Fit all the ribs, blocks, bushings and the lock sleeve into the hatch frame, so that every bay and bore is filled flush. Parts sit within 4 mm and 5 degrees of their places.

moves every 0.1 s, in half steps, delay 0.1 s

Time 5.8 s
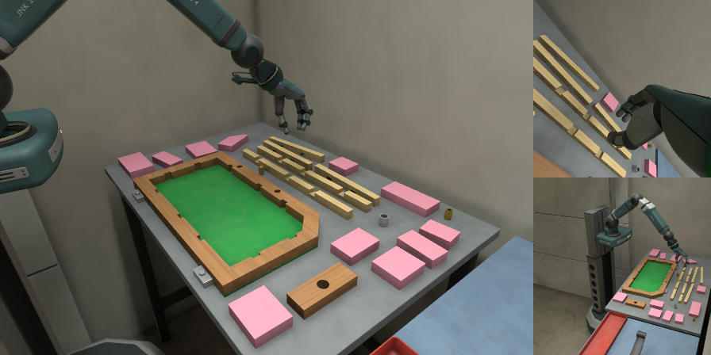C528 R513587479511598484582500558031t515524624i521570626m504570625e422478442

R500568500
R500570500
R500570500
R500566500
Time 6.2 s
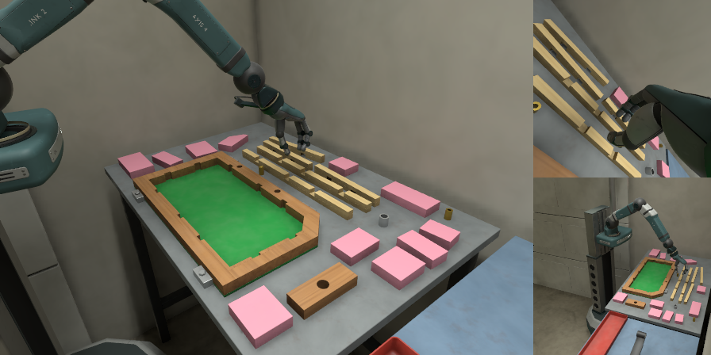C528 R513602479511598485582500558031t515524624i521570626m504570625e428487445

R500558500
R498548499
R498528499
R500510500
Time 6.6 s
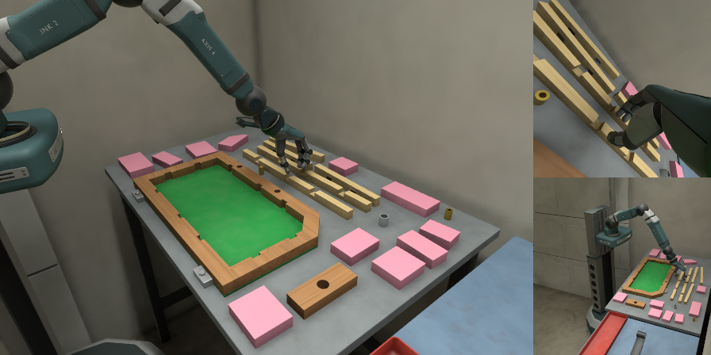C528 R513615479511598484582500558031t515524624i521570626m504570625e433495446

hold
hold
hold
R500504500
R498510499
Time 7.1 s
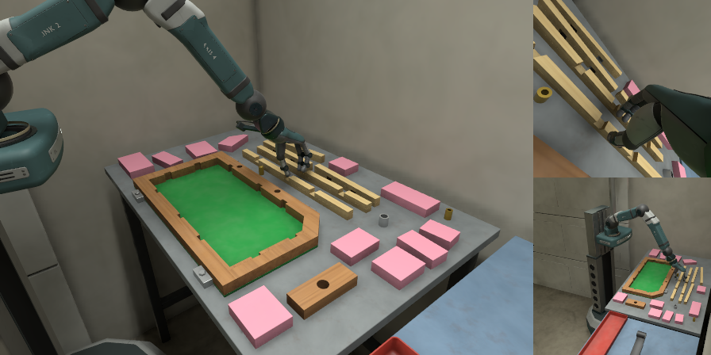C528 R513616479511598485582500558031t515524624i521570626m504570625e433496447

R498520499
R499530497
R499530497498498499500
R498522499
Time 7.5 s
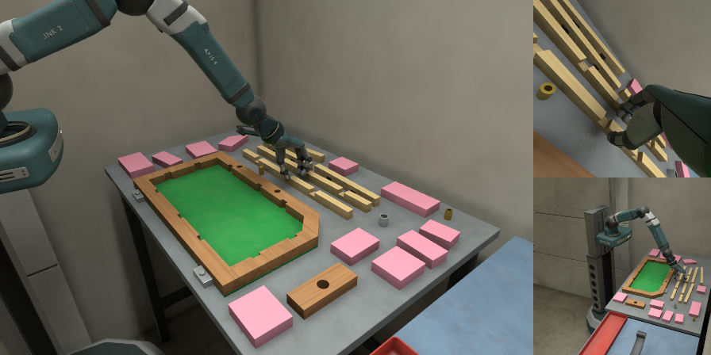C528 R513621478511598485582500558031t515524624i521570626m504570625e435499447

R498510499
hold
R500500500
Rt500505500i500494500m500495500
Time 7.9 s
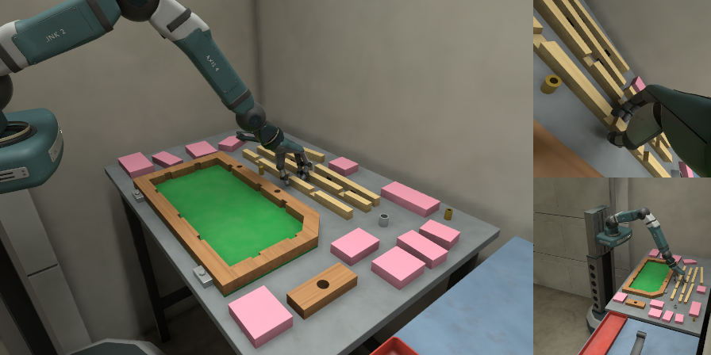C528 R512624478511598484581500558031t515524624i521570626m504570625e435501447

hold
Ri500493500m500495500
Rt500504500i500493500m500495500
Rt500504500i500494500m500495500
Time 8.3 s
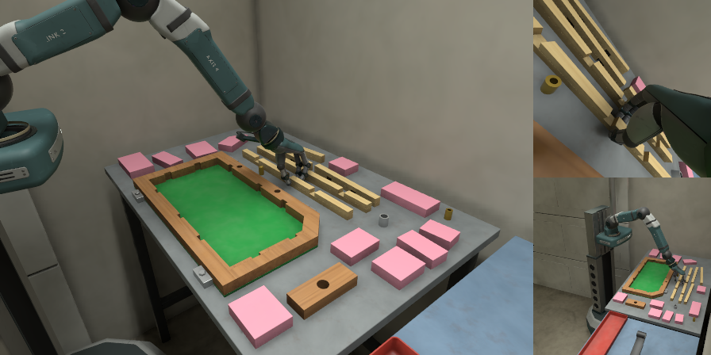C528 R512624478511598484581500558021t515528624i521563626m504565625e436501447

Ri500493499m500495500
Rt500499500i500499499m500495500
Rt500502500i500496499m500499500
Rt501513496i499491497m500498498
Rt502523493i499486495m500496497
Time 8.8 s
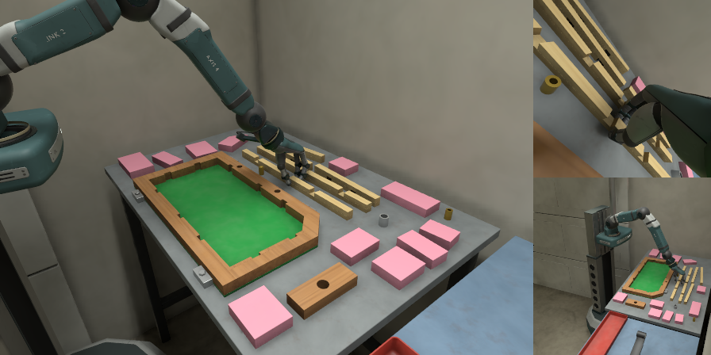C528 R513624478511598484581500558017t515528625i521560626m504560626e435501447

Rt503528489i499482493m500493496
hold
Rt503526490m501492497
Ri498481492
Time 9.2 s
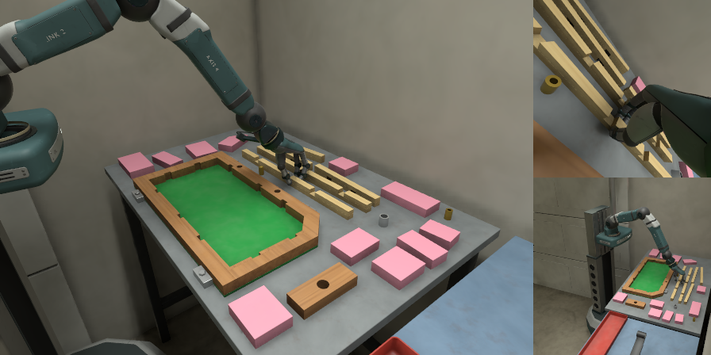C528 R512624478511598484581500558013t515531624i522559626m504560625e435501447

hold
R500498500
R500484500
R500466500
R500452500
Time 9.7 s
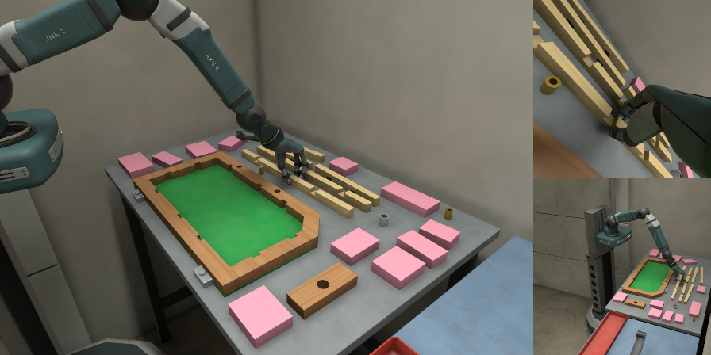C528 R513622478511598484581500558013t515531624i521559626m505560625e435500447

R500444500
R500448500
R500460500
R500478500
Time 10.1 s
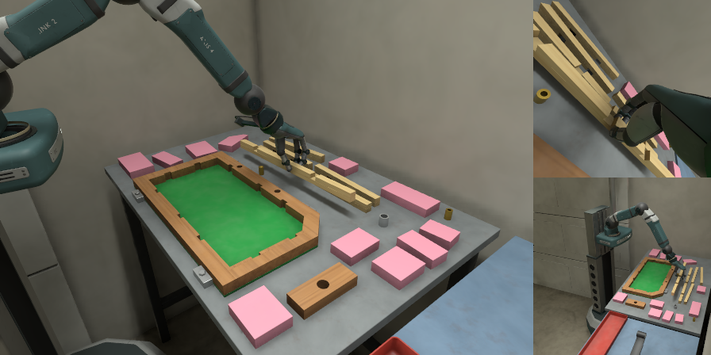C528 R513611478512598484581500558013t515531624i521559626m505560625e431492446

R500490500
hold
hold
hold
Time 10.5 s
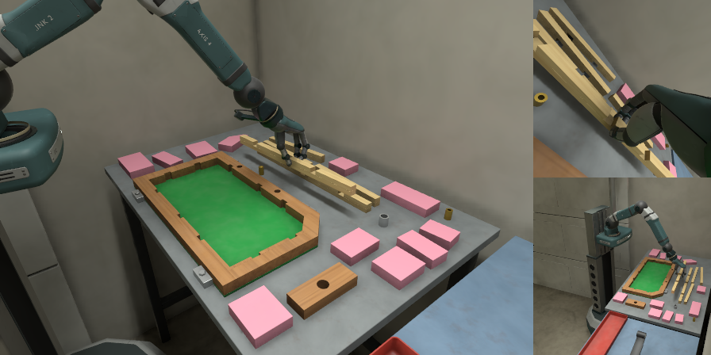C528 R512608478511598484581500558013t515531624i521559626m505560625e430490445

R493494497
R483488490499500502500
R460490472497502507500
R436496454495502511500
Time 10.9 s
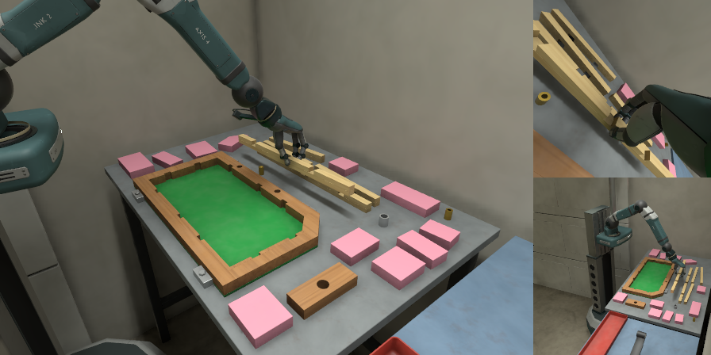C528 R511607477511598484581501558013t515531624i521559626m505560625e429489445

R416498440492500512500
R402500431491500514500
R400502430490502515500
R406504433492502516500
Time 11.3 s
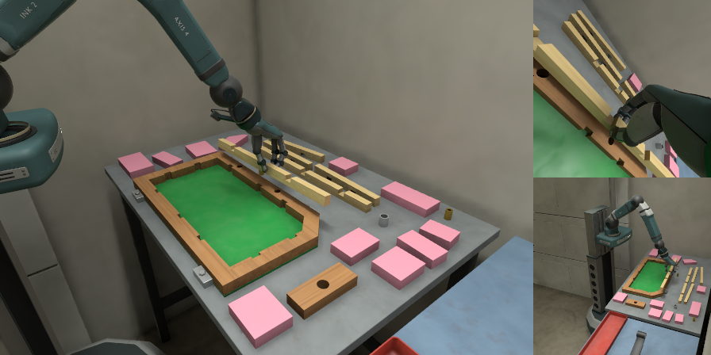C528 R493607465503598479581510557013t515531624i521559626m505560625e424479440

R427516448494502513500
R451526463496500509500
R474520481497500505500
R493508492
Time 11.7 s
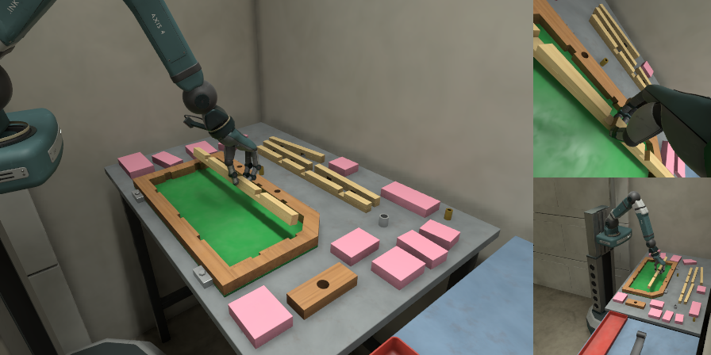C528 R476610454494596474581520556013t515531624i521559626m505560625e420474436

R499502497499500502500
hold
hold
hold
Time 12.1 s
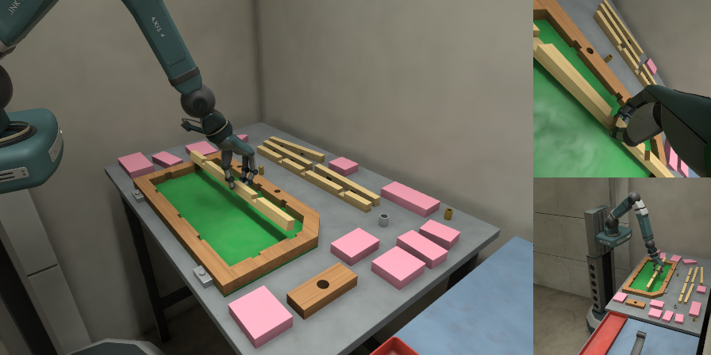C528 R475611453493596474580521556013t515531624i521559626m505560625e421475436

R500506500
R500512500
R500516500
R498516499
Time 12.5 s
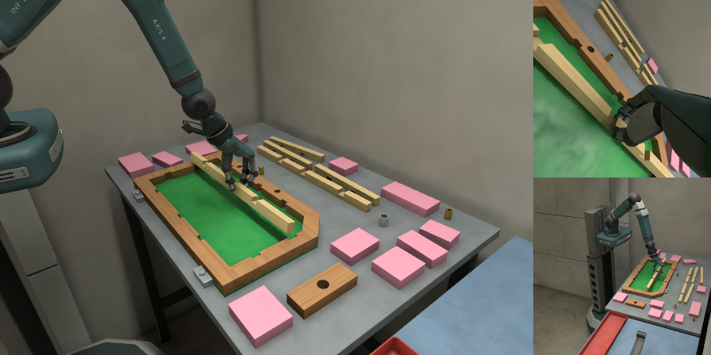C528 R475613453493596474580521556013t515531624i521559626m505560625e422476437

R498514499
R500512500
R507510499
R511504496
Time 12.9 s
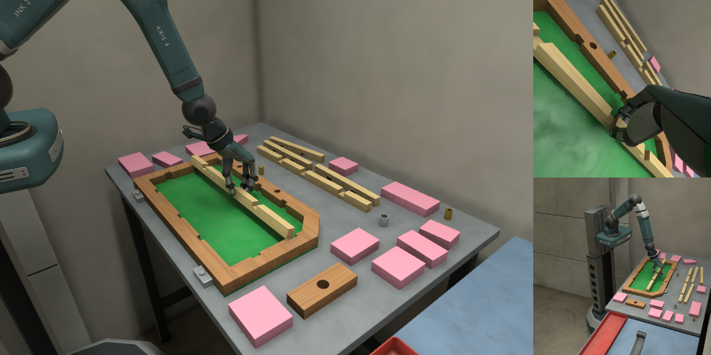C528 R475616452493596474580521556013t515531624i521559626m505560625e424478437

R507504503502500496500
R502502510503500495500t504526490
R499502506503500490500
R499502502504498487500
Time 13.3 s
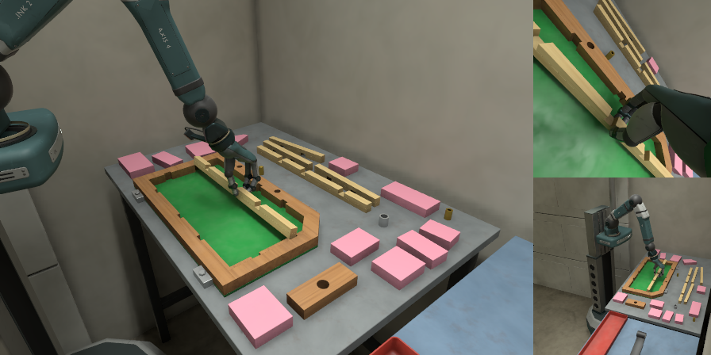C528 R477617453496597475581518556013t515531624i521559626m505560625e424479437

R500502500505498485500
R500500500504500487500
R500502500503500488500
R500504500503500490500
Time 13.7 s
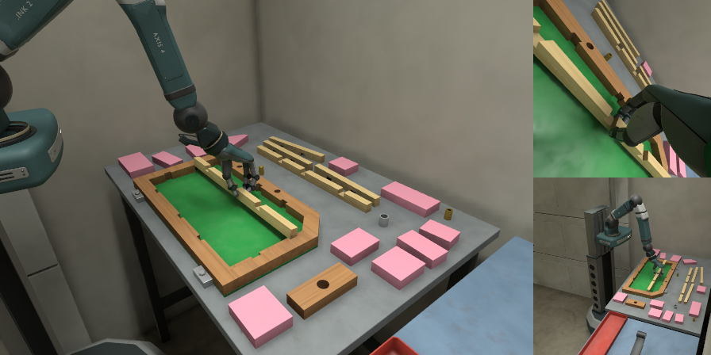C528 R477617453506597477582508557013t516531624i521558626m505560625e425479438

R500506500502500492500
R501506498501500494500
R501508498501500494500
R500506500501500494500
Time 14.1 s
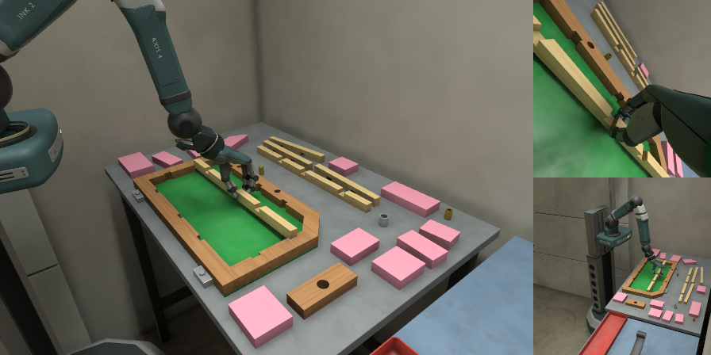C528 R477618453512597479582503557013t516531624i521558626m505560625e426481438

R502504501
hold
hold
hold
R502506501501500498500
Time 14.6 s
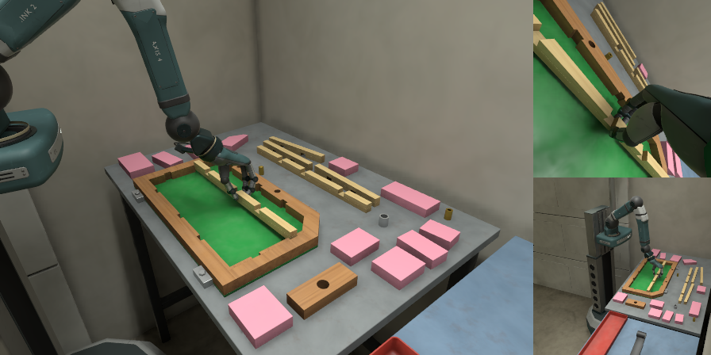C528 R477619453514597479582501557013t516531624i521558626m505559625e427482438

R500512500
R500514500
R500514500t503520493i499486495m500494497
R500508500501500498500t501507498i500495498m500498499
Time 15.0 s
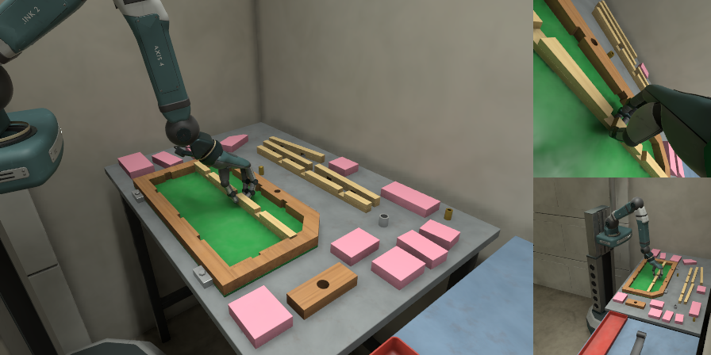C528 R477621453514597479582500557013t516531624i521558626m505559625e428483438

Rt500499500i500501500m500501500
Rt500497500i500503500m500503500
Rt500496500i500505500m500505500
R501500498t500495500i499510500m500507500
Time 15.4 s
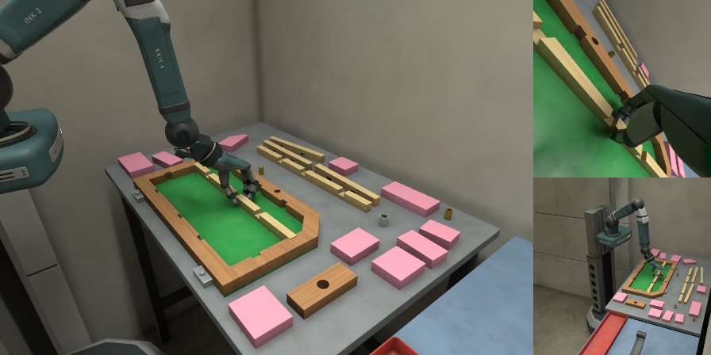C528 R477622453515597480582499557019t515528624i522561626m505562625e429484439

Rt500497500i499507500
Rt500499500m499503500
Rt500501500
R500498500
hold
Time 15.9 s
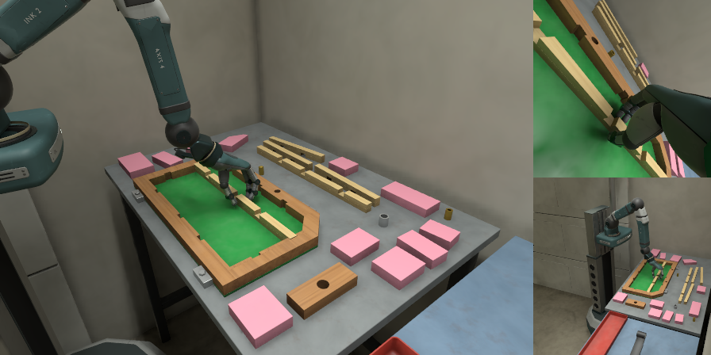C528 R477622453515597480582499557028t515524624i521568626m504568625e429485439

hold
hold
R500488500t500499500i500501500m500502500
R502476501
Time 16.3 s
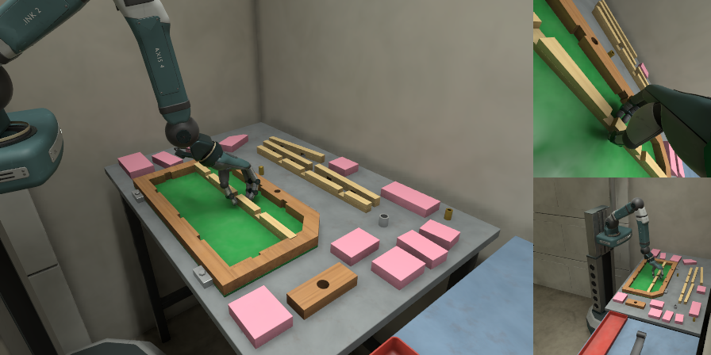C528 R477622453515597480582499557028t515525624i521568626m504568625e428484439

R508458506i500501500
R520448514t500499500
R545460530501498503500
R571478547
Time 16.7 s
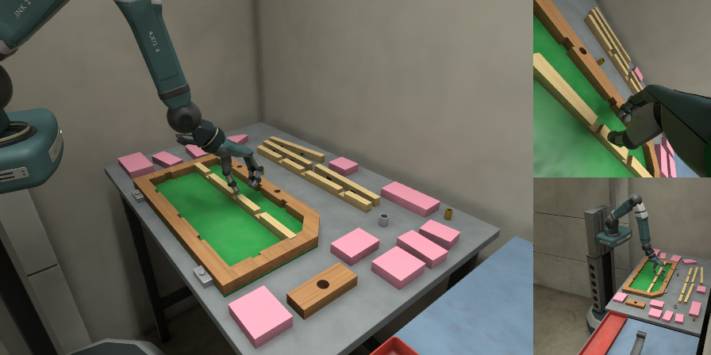C528 R480613455515597480582499557030t515524624i521569626m504569625e424478438

R590492558504498502500
R597498566504498502500
R598500569504498502500
R600500570504500502500
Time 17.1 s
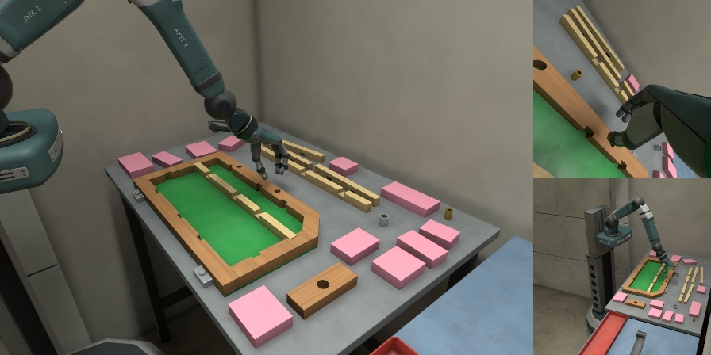C528 R500611468513597482581500559030t515524624i521569626m504570625e426483441

R597504566504500502500
R590508563504500502500
R570518549
R546526533
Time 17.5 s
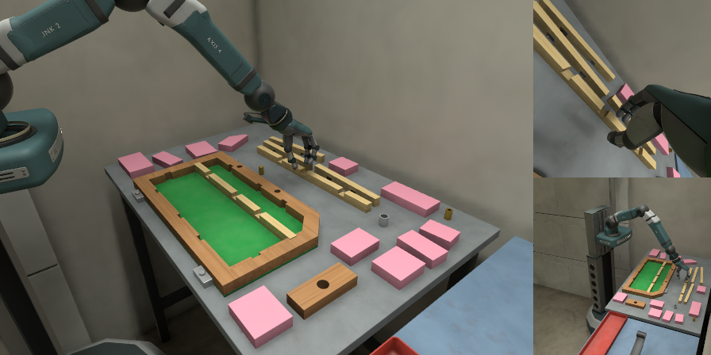C528 R520612482511598484581501559030t515524624i521569626m504570625e433496447

R523522517
R508510506
hold
hold
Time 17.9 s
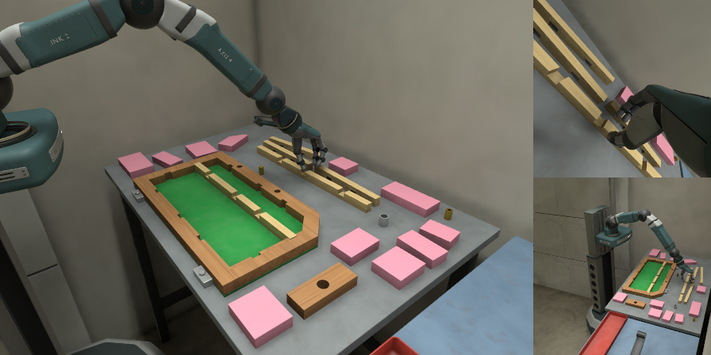C528 R525616485511598484581500559030t515524624i521569626m504570625e436505449

hold
R500506500
R500512500
R497522501
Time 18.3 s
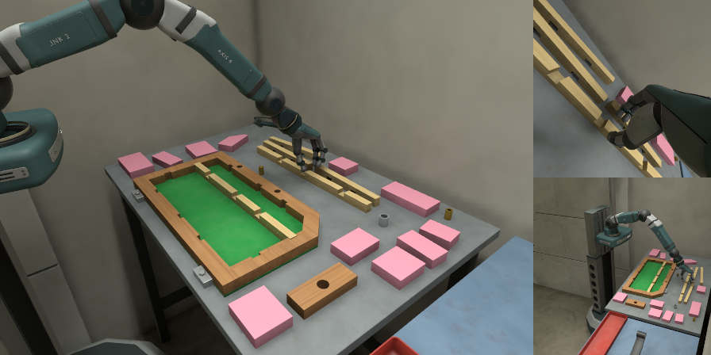C528 R525617485511598485581500559030t515524624i521569626m504570625e437505449

R497530501
R500530500
R500522500
R500510500
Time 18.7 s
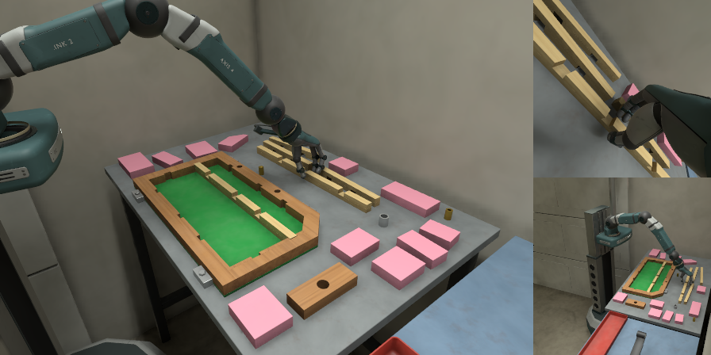C528 R525622485511598485581500559030t515524624i521569626m504569625e438509449

R500508500
Rm500501501
Rm500502501
hold
Rt500505500i500494500m500496501
hold
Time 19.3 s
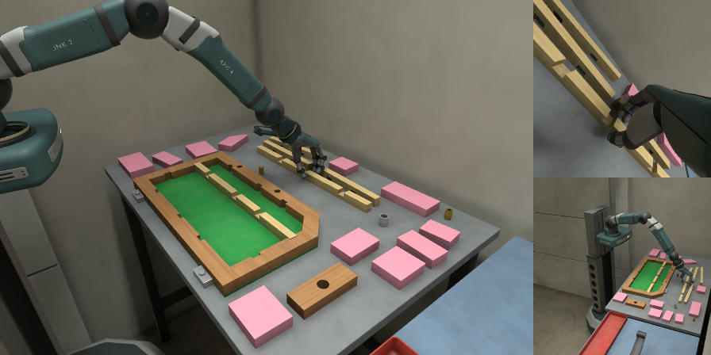C528 R525622485512598485581499559030t515524624i521569626m504568625e438510449

Rt500505500i500493500m500495500
Rt500505500i500493500m500494500
Rt500504500i500493500m500494500
Rt500499500m500494500
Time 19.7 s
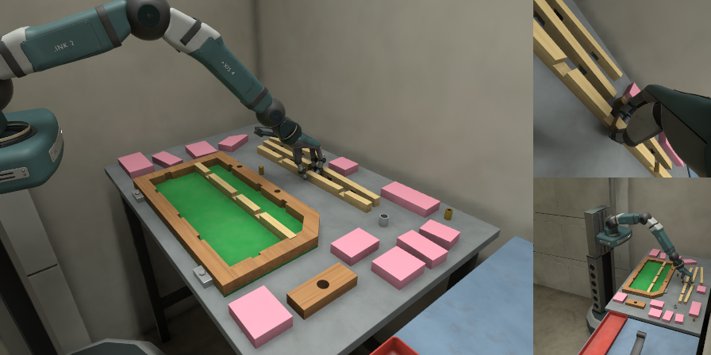C528 R525623485511598485581500559017t515530625i521561626m504562626e438510450

Rt500506498i500495498m500498499
Rt501517495i500490496m501497498
Rt503527491i499486494m501495497
Rt503528490i499483493m501493496
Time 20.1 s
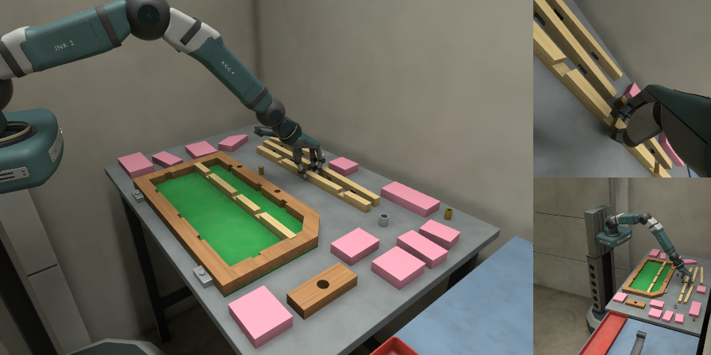C528 R525623485511598485581500559014t515530624i521559626m504560626e438510449

Ri499482493m500491496
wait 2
R498482499
R498464499
R500450500
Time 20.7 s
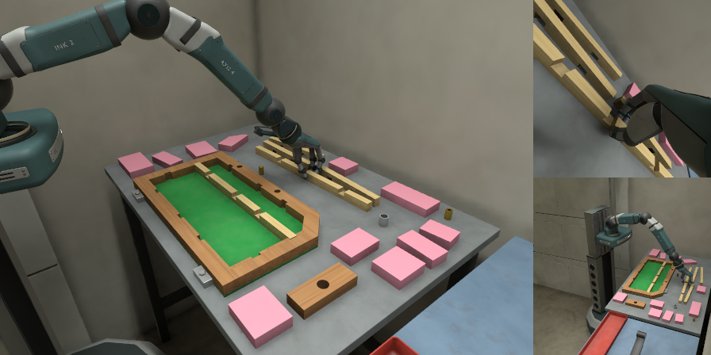C528 R524622485511598485581500559013t515531624i522559626m504560625e438509449

R500446500
R500450500
R500460500
R500476500
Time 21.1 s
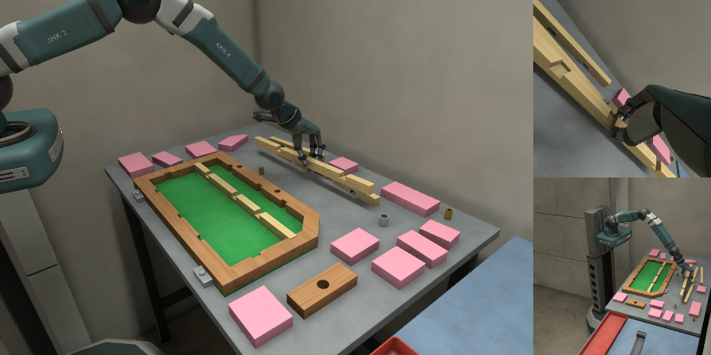C528 R524611485511598485581500559013t515531624i522559626m504560625e435501448

R500490500
hold
hold
R498486499501504503500
